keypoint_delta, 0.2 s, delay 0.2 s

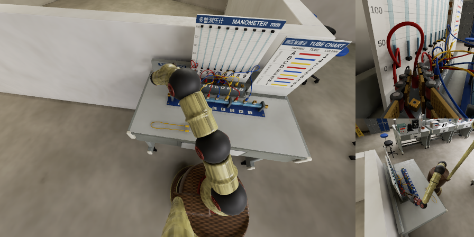R 118 578 707, 91 15 39, 40 -3 -92, 12. Base. Camera 757, 0 87 49, 100 0 0

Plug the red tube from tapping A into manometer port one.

R501517502503499491494499512 B500500500
